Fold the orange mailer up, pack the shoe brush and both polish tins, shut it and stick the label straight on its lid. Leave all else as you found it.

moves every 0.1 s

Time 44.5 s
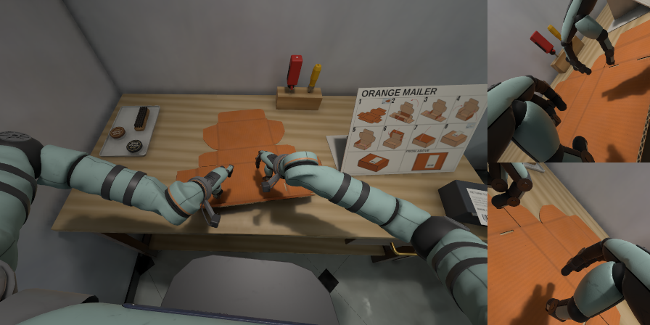C557 R512641329485599505469491595046t513516604i518564605m503586605e592603269 L483637319514596524453528416026t515487590i513434591m505463563e399573297 E505552

R489494472508515492500t500498500m500490500 L482495503499499502500
R488496471508514492500t500501500m500488500 L482495503498499502500e489484497
R487499466506510494500m500488500 L483495503498499501500e490484497
R485504463503506496500m500488500 L483495503498499501500e489484496
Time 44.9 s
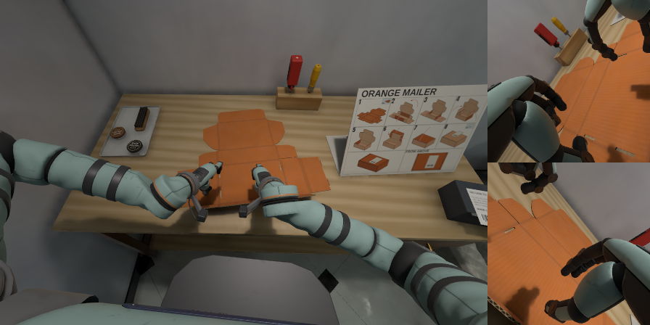C557 R507640317496599517486483597039t513516604i518563605m503572605e582614260 L476636320512597521454524415026t515487590i513434591m505463563e393567295 E505552

R487512469t500501500i500498500m500494500 L483495503498499501500
R490519479500501499500t501516497i500489498 L483495504498499501500
R494522494t499500500i501500500m500498500 L484495504498499501500
R498522506t500496500i500503500m500495500e500497507 L485495503499499501500
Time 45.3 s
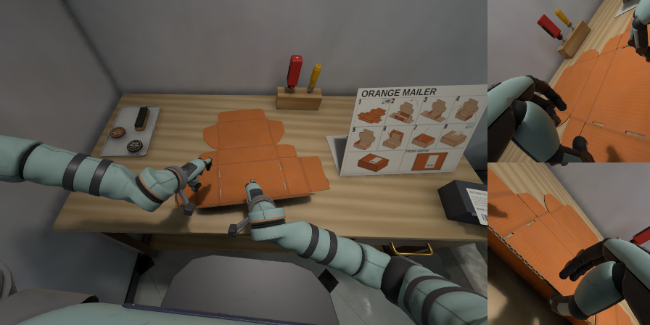C557 R504648311498598517487483598028t513522604i518559605m503567605e578618254 L468634323510598519455522413026t515487590i513434591m505463563e388560293 E505552

R500513507 L490497501499499501500
hold
R501499500
hold
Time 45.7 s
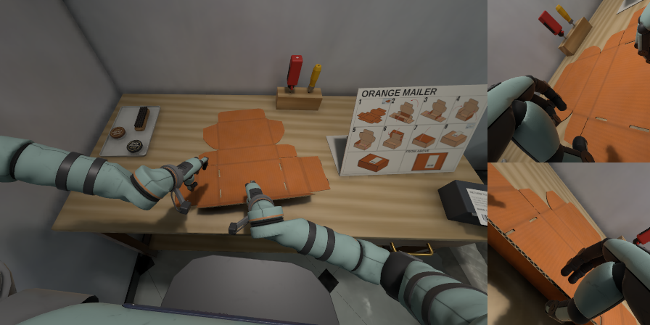C557 R504650312498599517487483598034t513516604i518562605m503563605e578617256 L466633322510598518455521413026t515487590i513434591m505463563e387559291 E505552

hold
R500499499
Rt500504500i500496500m500495500
hold
Rt500504500i500496500m500495500
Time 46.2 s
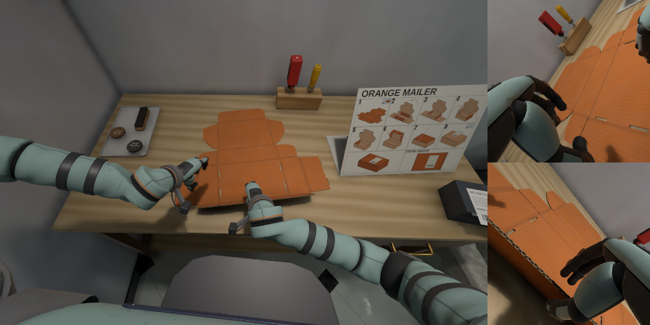C557 R503650312498599517487483598029t513518604i518560605m503559605e578617256 L466633322509598518455521413026t515487590i513434591m505463563e387559291 E505552

Rt500504500i500496500m500495500
Ri500496500m500495500
Rt500503500i500496500m500495500
Rt500504500i500496500m500495500
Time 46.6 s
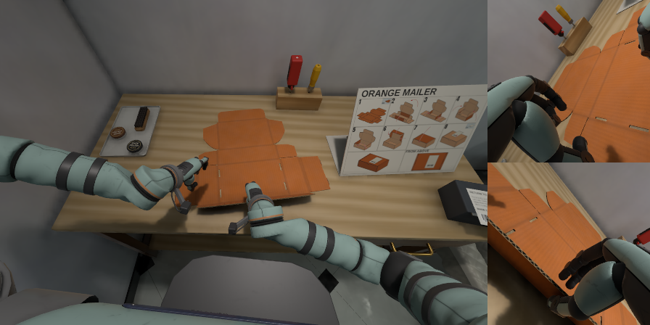C557 R503650312498599517487483598020t513522604i518555605m503553605e578617256 L466633322509598518455521413026t515487590i513434591m505463563e387559291 E505552

Ri500496500m500495500
Rt500504500i500496500m500495500
Rt500504500i500496500m500494500
Rt499504500i500496500m500494500
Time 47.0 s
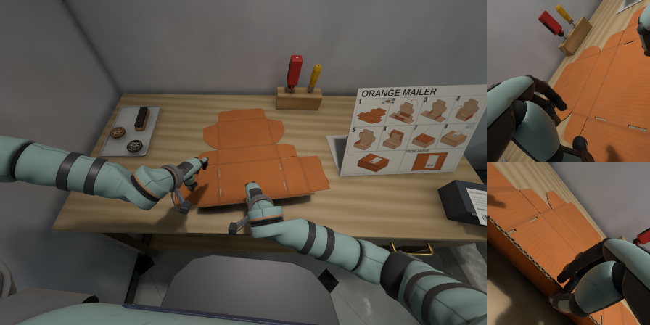C557 R503650312498599517487483598010t513526604i518550605m503547606e578617256 L466633323509598518455521413026t515487590i513434591m505463563e387559291 E505552

Rt499504500i500495500m500495500
Rt500505500i500495500
Rt500503500i500495500
Ri500497500m500498499
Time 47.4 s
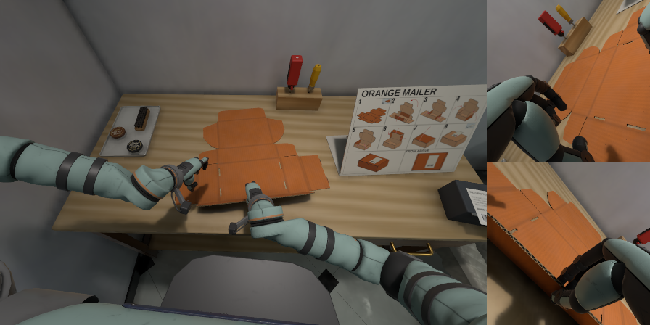C557 R503650312498599517487483598003t513529605i518545606m503543606e578617256 L466633323509598518455521413026t515487590i513434591m505463563e387559291 E505552

Rt501512496i499494497m501494497
Rt503522490i499488493m501491495
Rt504528486i499485491m501489494
Rt503526487m501489493
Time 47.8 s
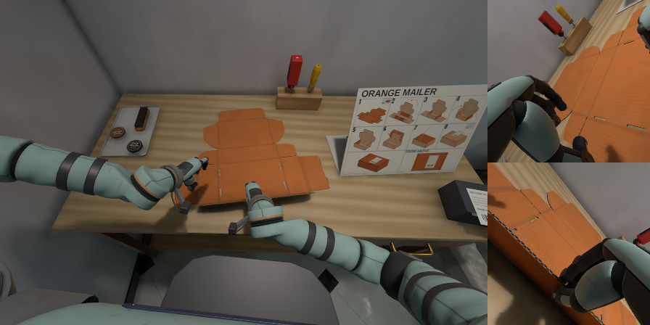C557 R503650312498599517487483598000t513532604i518542604m504542605e578617256 L466634322509598518455521413026t515487590i513434591m505463563e387559291 E505552

Rt503526487m501488493
hold
hold
R500496499500501500500 L499499512500497500500
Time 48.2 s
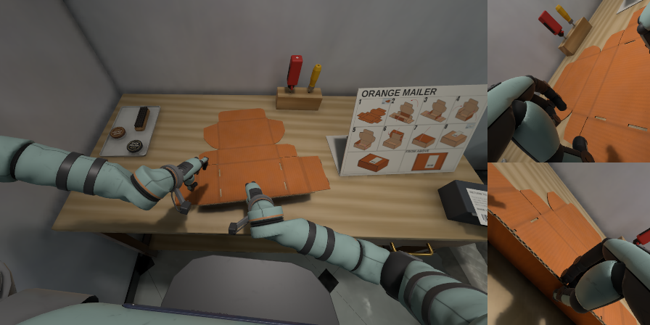C557 R503650312498598517487483598000t512532604i517542604m503542605e578617256 L466634323509598518455521413026t515487590i513434591m505463563e387559291 E505552

R499493498500502500500 L497500525499495501500
R496494497500504500500 L496500530498494501500e509494510
R492497497500505500500 L496500530498493501500e509494510
R490498496500506500500 L496500529499493501500e510496510
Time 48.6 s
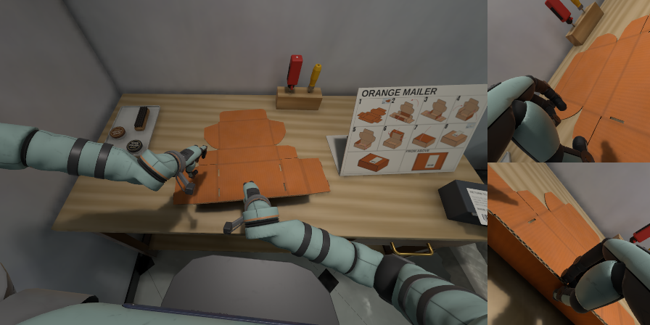C557 R501649312499598517492483598000t512532604i517542604m503542605e574619254 L464634335507598516463518409026t515487590i513434591m505463563e390557295 E505552

R489498495500506500500 L496500529499493500500e510497509
R488499495500504500500 L496500529499493500500e511499509
R488498495500504500500 L496500529499494501500e512498510
R489499495500504500500 L496501529499494501500
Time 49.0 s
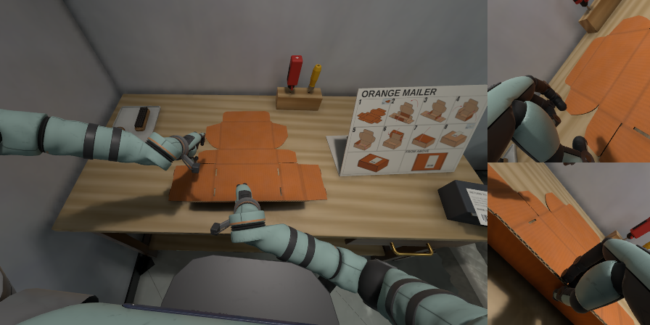C557 R496649310500598517499483598000t512532604i517542604m503542605e566621252 L462636348505599515472515405026t515487590i513434591m505463563e394555299 E505552

R490499496500503500500 L497499527499494501500
R494498497 L499498516499496501500
L500498505
hold
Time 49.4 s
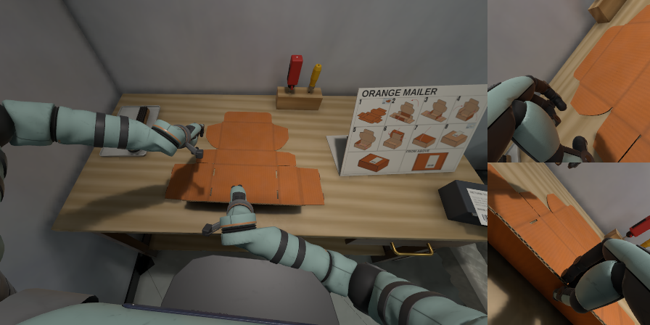C557 R493649309500599517501483598000t512532604i517542604m503542605e562621251 L461636356503599513478513403026t515487590i513434591m505463563e397555301 E505552

L501498498501500500500
hold
hold
Rt503526487i499487494m502488493
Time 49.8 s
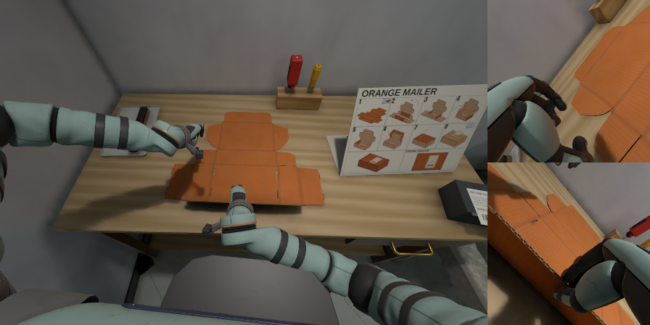C557 R493649309500598517501483598000t512532604i517542604m503542605e562621251 L461636356503599514478514404026t515487590i513434591m505463563e397555301 E505552

hold
hold
R501499500
hold
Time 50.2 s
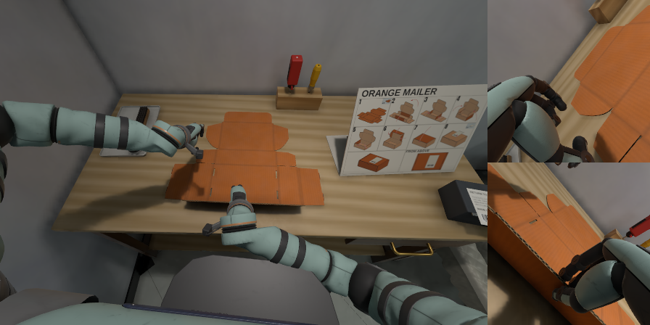C557 R493649309500598517501483598000t513532604i520542604m503541605e562621251 L461636356503599514478514404026t515487590i513434591m505463563e397555301 E505552

R501499499
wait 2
R494499502500496500500 L495498496
R488499504500493500500 L490498493
R491498502 L492498495
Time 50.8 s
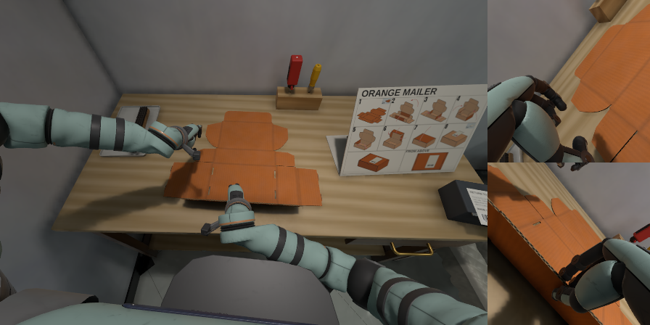C557 R490649310500598517496483598000t514531604i520542604m503541605e561620253 L459636354503599514478514404026t515487590i513434591m505463563e395555299 E505552

R497498500500498500500 L497499498
hold
hold
R501499499t501521490i497489494m501492495
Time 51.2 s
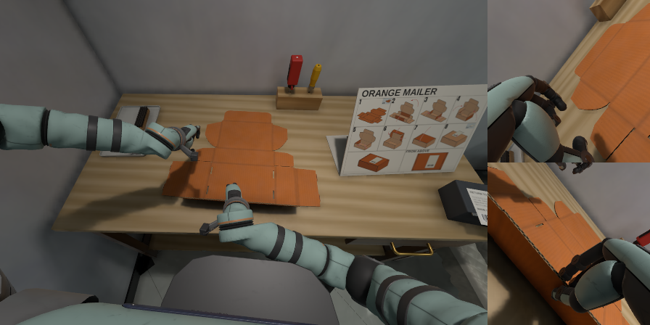C557 R490649311500598517495483598000t514531604i520542604m503540605e561620254 L458636354503599514478514404026t515487590i513434591m505463563e395555299 E505552

R501500499t500507498i498497499m501497499
Rt499500500i499501500m499500500
R501500498t499499500i499502500m497501500
Ri500502500m499502500
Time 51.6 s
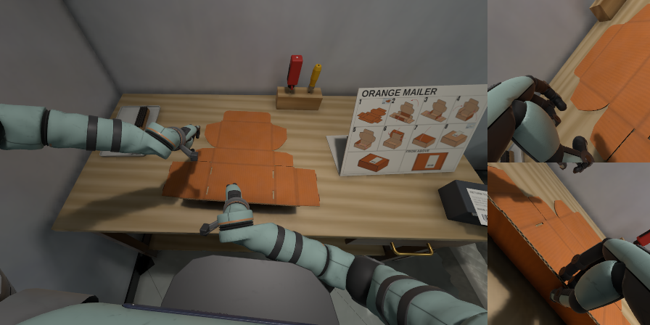C557 R490649310500598517495483598001t514529605i520543605m503542605e561620254 L458636354503599514478514404026t515487590i513434591m505463563e395555299 E505552

Rt500499500i500502500m499503500
R500500499t499495499i500507500m500508499
R500497498t499488499i500512500m500512499 L501498499
R501482497t499488500i500514501m500513500e499499501
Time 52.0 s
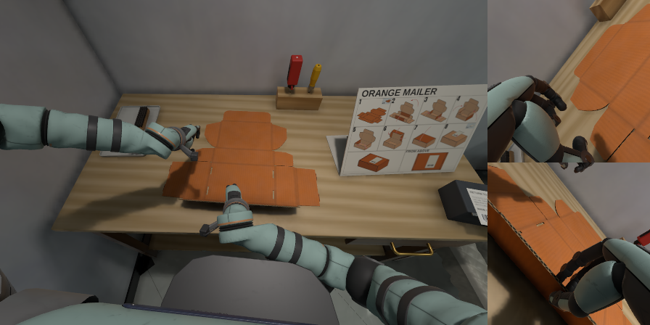C557 R490649310500599517494483598013t514524604i520550604m503549604e561620254 L458636354503599514478514404026t515487590i513434591m505463563e395555299 E505552

R503468498499499500500t499492500i499510501m500512501e497499502
R510468508498498500500t499498500i498505500e502497507
R517475517497497500500t500501500i498502500
R514486513m501501500
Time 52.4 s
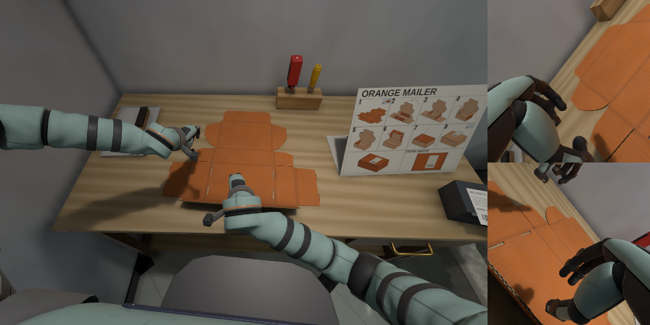C557 R494637314499599514492486599030t513517604i519560605m503561605e562619256 L458636354503599514478514404026t515487590i513434591m505463563e395555299 E505552

R506494504i499501500
hold
hold
R500499499
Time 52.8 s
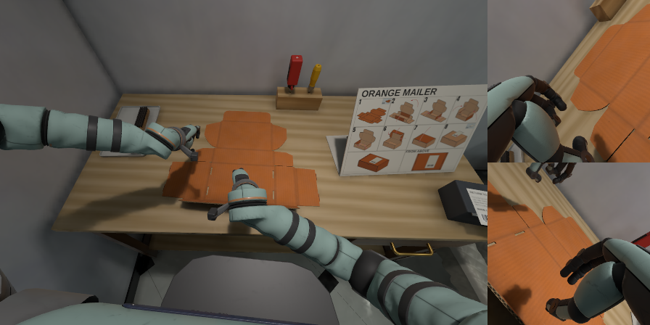C557 R495636315499599514491486599030t513518604i518561605m504561605e563619257 L458636354503599514478514404026t515487590i513434591m505463563e395555299 E505552

hold
Rt500499501i500501501
Rt500493502i499508502m500493497
Rt499484501i497518501m500482483
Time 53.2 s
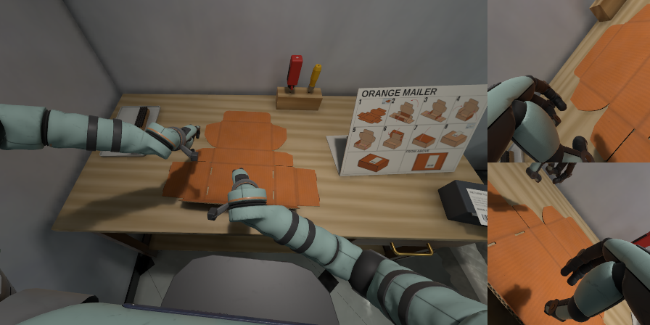C557 R495636315499599514491486599035t513514606i517566607m504556603e563619257 L458636354503599514478514404026t515487590i513434591m505463563e395555299 E505552

Rt500477499i496524498m501477466
Rt500479498i496519497m502484466
Ri498511497
Rm500500490
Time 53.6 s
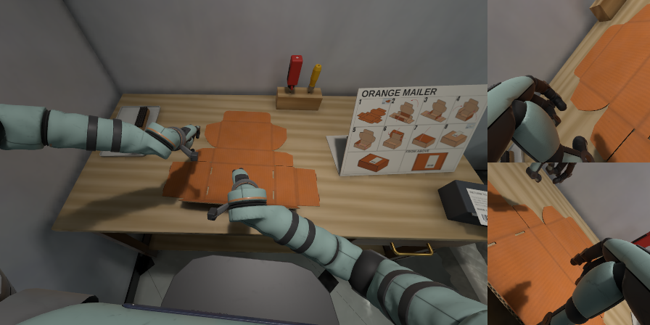C557 R495636315499599514491486599058t513491604i513588604m505536566e563619257 L458636354503599514478514404026t515487590i513434591m505463563e395555299 E505552

Rt500497499m500500495
hold
hold
hold
R504492501502493496500 L502492504499500500500
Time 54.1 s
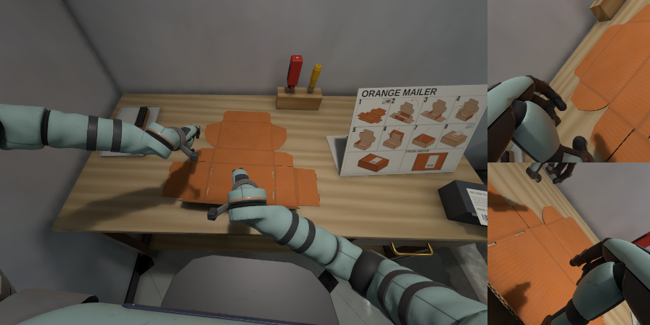C557 R495636315500599514490486598059t513489603i513586605m505536563e563619257 L458636354503599513478514404026t515487590i513434591m505463563e395555299 E505552

R508486503504486493500 L503487510498500500500
R510484504505484492500 L503485512498500500500
R510484504505484491500e521486520 L504485512498500499500
R509484503505484491500 L503485512498500499500
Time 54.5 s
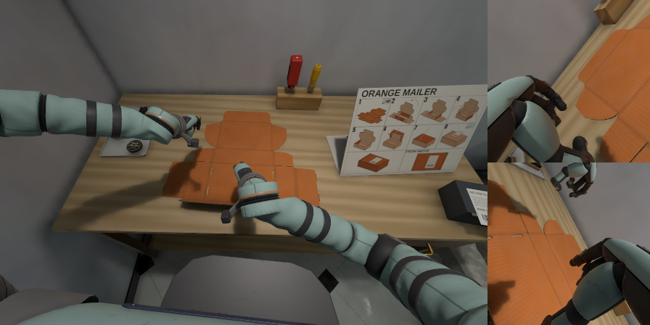C557 R499630317508597523464482592059t513489603i513586605m505536563e571614264 L459630360504599510478511403026t515487590i513434591m505463563e396550301 E505552

R509484503505484491500 L503485511498500500500
R509484503505485491500 L503484511498500500500e510485507
R510484504505485491500 L503484511498500499500
R510484504505484492500 L503485512498500499500
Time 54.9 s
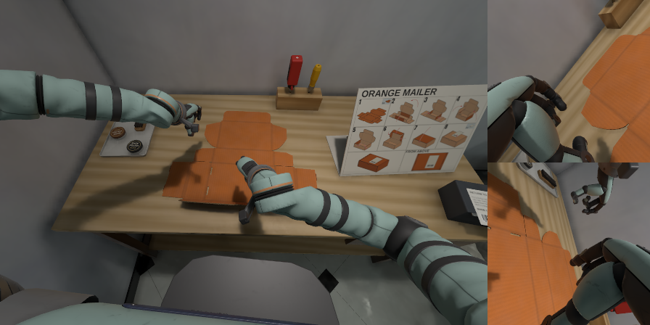C557 R503623319515593533441481579059t513489603i513587605m505536563e579608271 L460624365505600507478508403026t515487590i513434591m505463563e400544303 E505552

R510484503505484492500 L504485512498500500500
R509484503505485491500 L503485511498500500500
R509484503505485491500e519474516 L503485511498500500500
R509484503504484491500e521472515 L503485512498500500500
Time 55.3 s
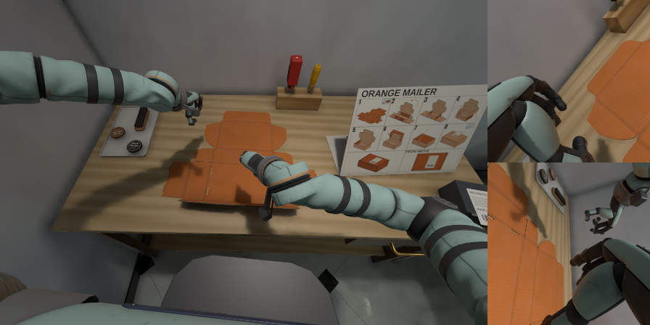C557 R507617321518588544422485561060t513489603i513587605m505536563e588598277 L461618371505600503478504403026t515487590i513434591m505463563e403539305 E505552

R510484504504484491500e520473512 L503485512498500499500
R510484504505484491500e519474510 L502485511498500499500
R510484503505484492500e518473509 L503484511498500499500
R510484503505485492500 L503485511498500500500
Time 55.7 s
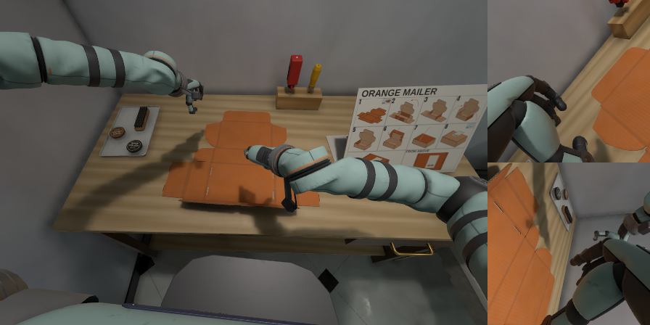C557 R511610323517582555408493539060t513489603i513587604m505536563e596586282 L462612376507600500478501403026t515487590i513434591m505463563e406535306 E505552

R509485503504486492500 L502486511
R505491501502491495500 L501490506499500500500
R502496500501497498500 L501496501
hold
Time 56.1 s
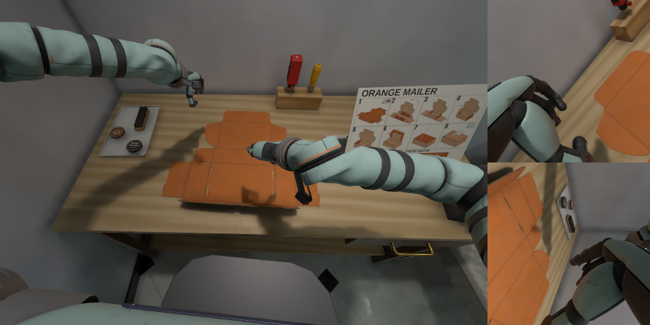C557 R513607325516579559404498529060t513489603i513587604m505536563e600579283 L463609379507600498478500403026t515487590i513434591m505463563e409534307 E505552

hold
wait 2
L499499498
R499499498
hold
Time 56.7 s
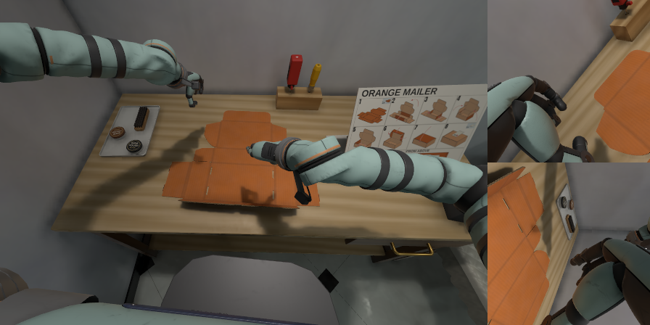C557 R512607324516579559404498529060t513489603i513588604m505536563e600579283 L462609379506600498478500403026t515487590i513434591m505463563e408534307 E505552

hold
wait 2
R500499499 L500499499
R500504499e500507499 L500504499e498511501
R500511499e500517500 L501511499e494524502
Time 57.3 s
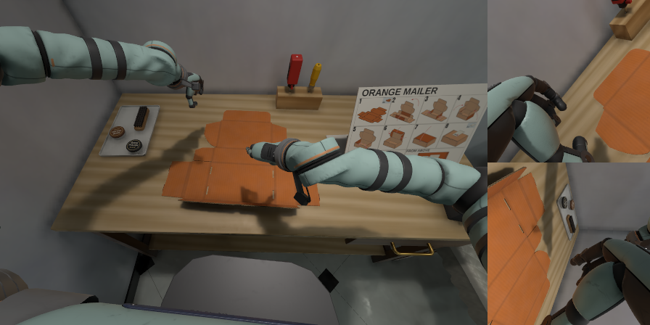C557 R512607324516579559404498529060t513489603i513588604m505536563e600580283 L462610378506600498478500403026t515487590i513434591m505463563e408534307 E505552

R500518500499500500500e500526502 L501518499e492534503
R501523500e500531502 L500524500e491538503
R501525500e500532501 L500526500e492539504
R500522499e499530503 L500523499500500500500e493534504
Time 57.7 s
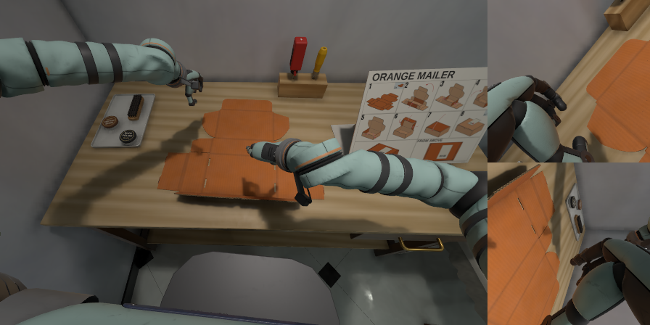C559 R512608320516580558404498529060t513489603i513588604m505536563e599582278 L462612374506600498478499403026t515487590i513434591m505463563e404540303 E505552

R500519498e499528505 L500518498e494530504
R500519498e499528505 L500519498e494531504
R500519499e499528505 L500519499e495531504
R500518499e499527505 L500518499e495529504
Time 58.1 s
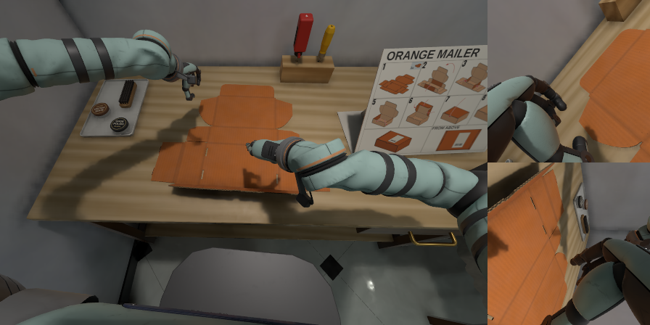C562 R511607314516579558404498529060t513489603i513588604m505536563e598584275 L461610369506600498478499402026t515487590i513434591m505463563e400542299 E505552

R500518499e499527505 L501518499e495529504
R500516499e499526506 L501516499e495528504
R500515499e498527507 L500515498e495528504
R500516499e498528507 L500514498e494530504
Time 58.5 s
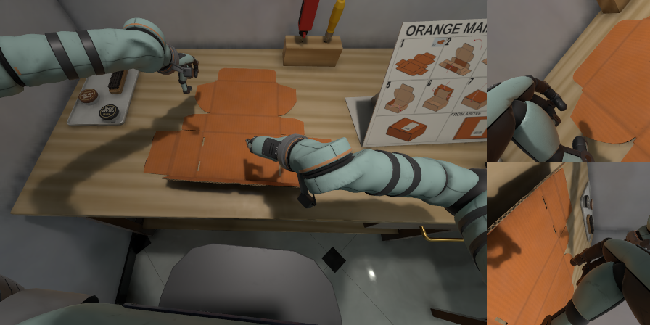C565 R511604309516579559404498529060t513489603i513588604m505536563e597585272 L461607363506600498478499402026t515487590i513434591m505463563e397543295 E505552

R500513498e497527509 L500511499e494530504
R500505499501500500500e497520508 Le495523503
R500499499e498509504 L500498498
R500497498
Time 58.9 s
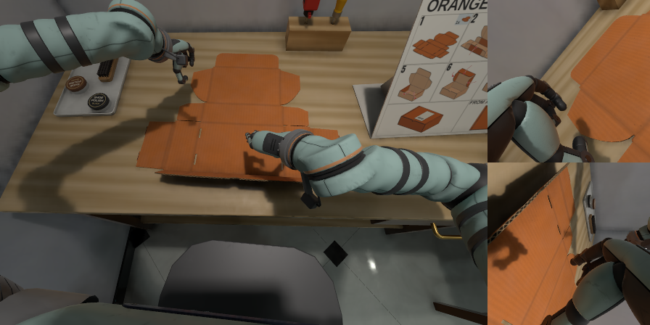C566 R511599305516579559404498529060t513489603i513588604m505536563e595586271 L460602358506600498478500402026t515487590i513434591m505463563e394545291 E505552

L501498498
hold
hold
hold
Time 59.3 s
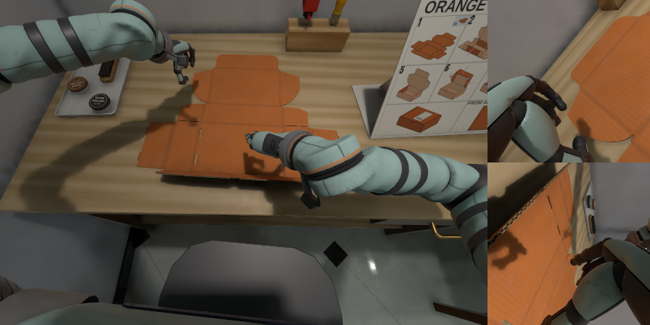C566 R510600305516579559404498529060t513489603i513588604m505536563e595587272 L460602359506600498478499402026t515487590i513434591m505463563e394545292 E505552

hold
R501517499 L499504508495499500500
R501535500 L499510518489498500500
R501541500 L499513522486498500500
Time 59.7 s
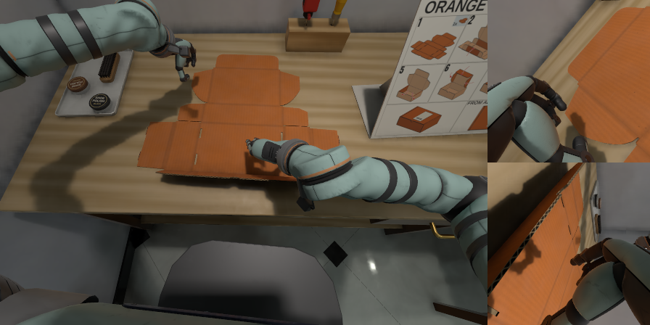C566 R511610306516579559404498529060t513489603i513588604m505536563e596590268 L460606364507599487480488403026t515487590i513434591m505463563e398546295 E505552

R501537499 L499514523486498499500
R501527498 L499515523487498499500
R500516498 L499516523488498500500
R500511499 L499519526493499500500
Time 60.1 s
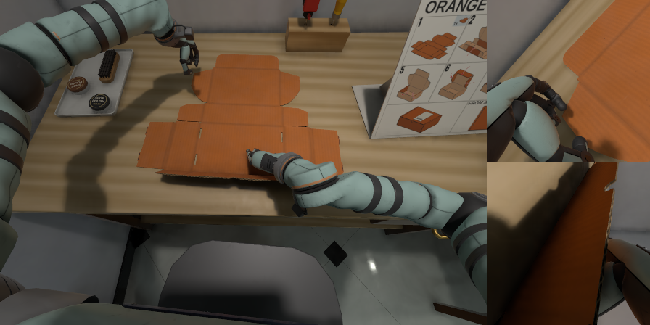C566 R511620305516579559404498529060t513489603i513588604m505536563e597595261 L459613374509594467482469407026t515487590i513434591m505463563e412551302 E505552

R500510499 L499521527
R500506499 L499514516
hold
Rt506502501
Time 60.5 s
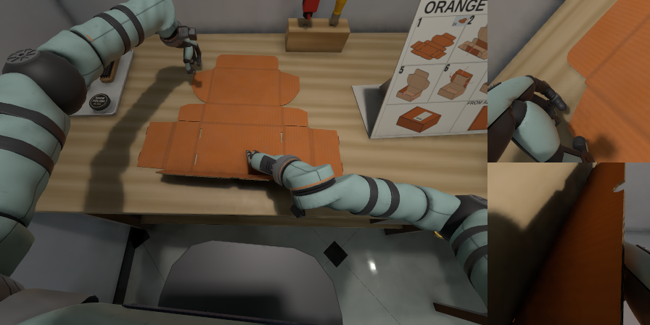C566 R510622305516579560404498529061t508488602i511588604m505536563e597596261 L459618381509594467482469407026t515487590i513434591m505463563e425557305 E505552

R501503500500499500500
Rt508502502i503502500
hold
Rt509502502i504502500
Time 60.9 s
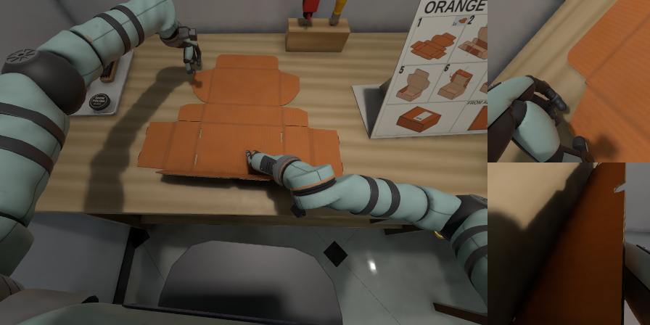C566 R511622305516578560404498528061t509489603i511589604m505536563e597596261 L459618381508594468482469407026t515487590i513434591m505463563e424557305 E505552

R501504501 L500500499
R501506500t510502501i504501500 L498508499500499500500
R501508500t511502501i505501500 L497515499
R501509500 L498512497500499500500
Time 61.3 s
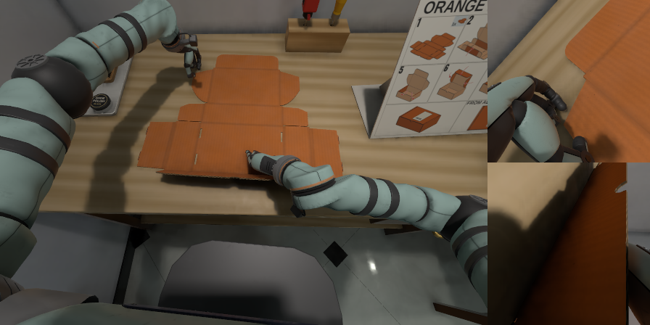C566 R510622306516578560404498528061t508489602i510589604m505536563e597596261 L458623381509594467483469406026t515487590i513434591m505463563e426559305 E505552

R501508501t513503501i506501500 L501506495
Rt513503502i507502500 L502501495
Rt517504502i508502500 L502500494
Rt515505502 L502500493
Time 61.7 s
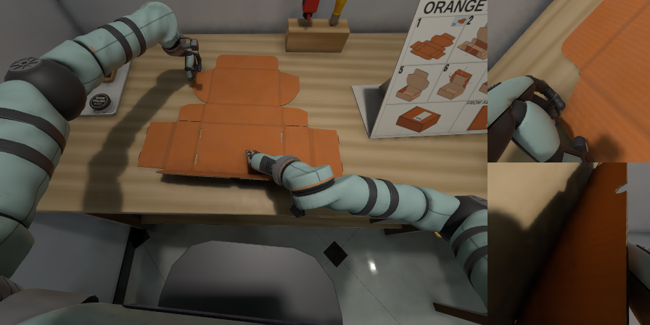C566 R510622306516578560404498528062t508488602i510588604m505536563e597597261 L459623379509594468484470406027t515487590i513431591m505463563e423559305 E505552

R502508501t517505502i509502500 L503501492i500503501
Rt518506502 L503501493
Rt518506502i509502500 Li501508501
Rt519507502i509503500 Li501510500
Ri510503500 L503503496i501511500
Li502512499
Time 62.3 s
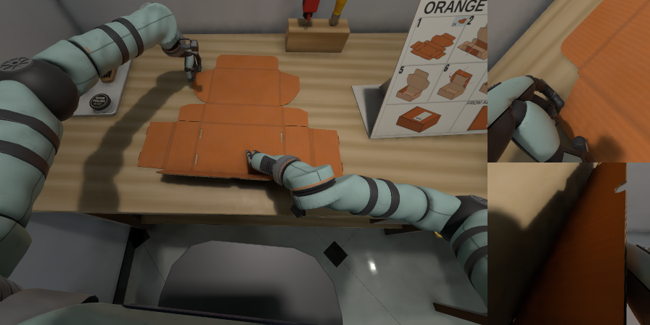C566 R511622306516578561404498528062t509488602i512589604m505536563e597596261 L459623378509595469484471406029t515487590i512428592m505463563e420559304 E505552

Rt518507502i510502500 Li502513499
Rt518508502 Li502514499
Ri510502500 L503502495i502515499
Ri511501500 L503499496i502516499
L503497496i502517498
Rt517509503 L503495496i503517497
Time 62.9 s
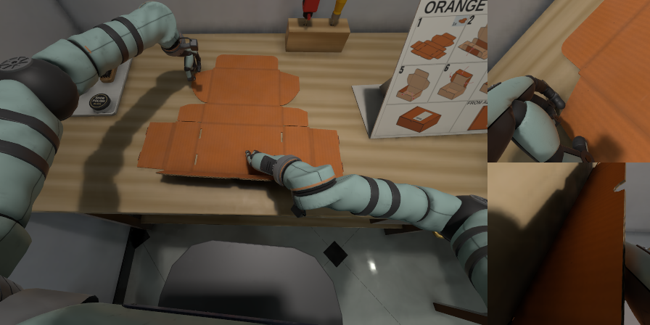C566 R511622305516578561404498528062t510488603i513590603m505536563e598596261 L458622378509594469485470406028t515487590i512430593m505463563e420558304 E505552

L504491495i503518496
L505483494499502500500i503518495
Rt517510503 L505476492498502499500
L505473490497503498500i503518494
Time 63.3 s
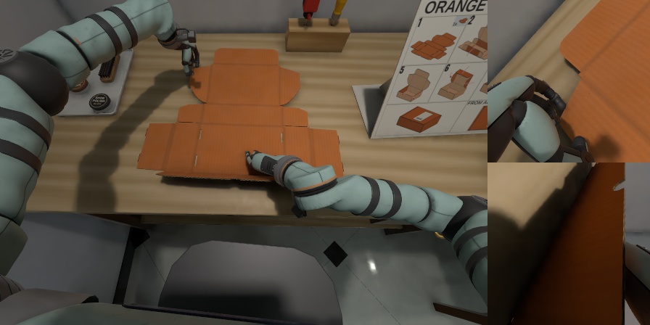C566 R511622305516578561404497528063t510488602i514591603m505536563e598596260 L459616377509594468484469406024t515487590i514438591m505463563e418555304 E505552

Rt518511503i509499501 L502473490496502498500i501505498
Ri509498502 L501474490494502498500i499491502
Rt519510503i509497502 L501476489493502498500i498489503
Rt519510503i508496502 L500477488493501499500i498491502
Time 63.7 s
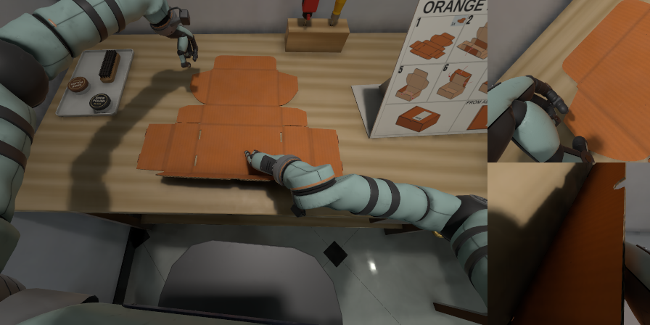C566 R511622306516578560404498528062t510489603i514591603m505536563e597596261 L459605372511591461480463409023t515487590i514439590m505463563e414550304 E505552

Rt520511503 L501477487493501499500i499496501
Ri508496502 L501478485493501498500
Rt519511503i508495502 L501481486494501498500
L501489493
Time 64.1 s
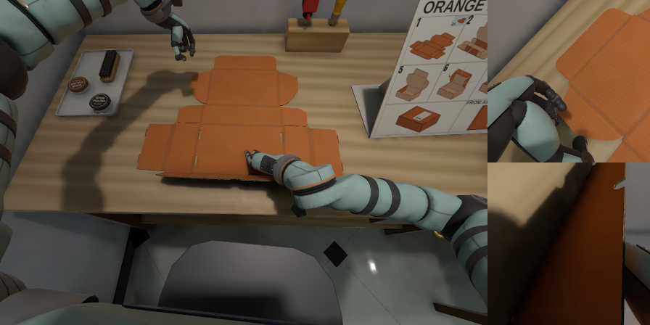C566 R511622306516578561404498528062t510489603i514591603m505536563e597596261 L460596366512587453478456413025t515487590i513435591m505463563e411545303 E505552

L500496498499500499500
Rt520512503i507494503 L500500500
Ri507493503
hold
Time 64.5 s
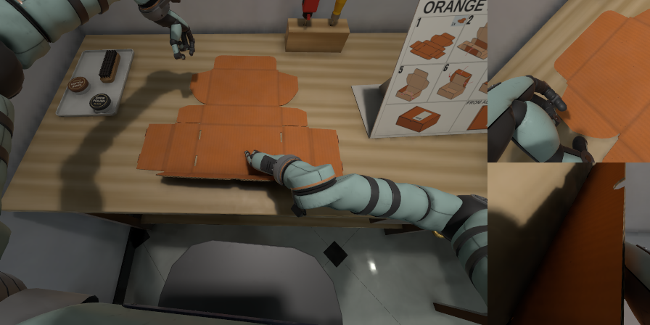C566 R511622306516578561404498528062t511489603i514591603m505536563e597596261 L460595365513587452478455413025t515487590i513435591m505463563e411545303 E505552

Rt521513502i507492503
Ri506492503 L500500501
Rt522513501 L500500502
Ri506492503
